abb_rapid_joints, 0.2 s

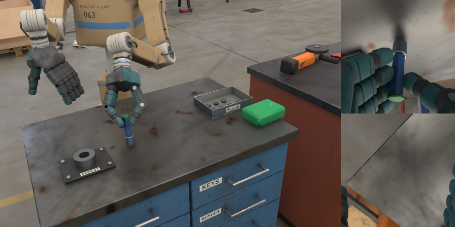R joints 68 -12 52 5 -114 -61, 619 53 1026, 0 0 -100, 0 100 0, 156, tips 0 -96 181, 43 93 184, 14 93 184, -14 93 184, -43 93 184. L joints 32 24 91 9 -92 -62, 681 381 976, 51 21 -83, -38 93 0, 12, tips 0 20 179, 43 -18 183, 14 -18 183, -14 -18 183, -43 -18 183. Torso joints 570. Camera 1519 835 1514, -82 -29 -49, -30 95 -6
T_ROB_R: MoveAbsJ [68.0,-12.1,52.4,4.9,-114.4,-60.7], vmax, fine, tool0;
T_ROB_R: g_MoveTo 156.4;
T_ROB_R: Set_thumb [0.0,-95.8,180.6];
T_ROB_R: Set_index [42.7,92.9,183.7];
T_ROB_R: Set_middle [14.2,92.9,183.7];
T_ROB_R: Set_ring [-14.2,92.9,183.7];
T_ROB_R: Set_little [-42.7,92.9,183.7];
T_ROB_L: MoveAbsJ [32.3,24.1,90.9,9.4,-91.6,-61.9], vmax, fine, tool0;
T_ROB_L: g_MoveTo 12.3;
T_ROB_L: Set_thumb [0.0,20.3,179.0];
T_ROB_L: Set_index [42.7,-17.9,183.3];
T_ROB_L: Set_middle [14.2,-17.9,183.3];
T_ROB_L: Set_ring [-14.2,-17.9,183.3];
T_ROB_L: Set_little [-42.7,-17.8,183.3];
Set_torso [569.8];

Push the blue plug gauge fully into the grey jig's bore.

T_ROB_R: MoveAbsJ [67.9,-12.1,52.6,4.8,-114.5,-60.7], vmax, fine, tool0;
T_ROB_L: MoveAbsJ [33.9,25.1,92.2,10.3,-94.3,-61.7], vmax, fine, tool0;
T_ROB_L: g_MoveTo 0.0;
T_ROB_L: Set_thumb [0.0,5.3,173.6];
T_ROB_L: Set_index [42.7,-12.3,180.9];
T_ROB_L: Set_middle [14.2,-10.5,181.1];
T_ROB_L: Set_ring [-14.2,-10.5,181.0];
T_ROB_L: Set_little [-42.7,-12.3,180.9];
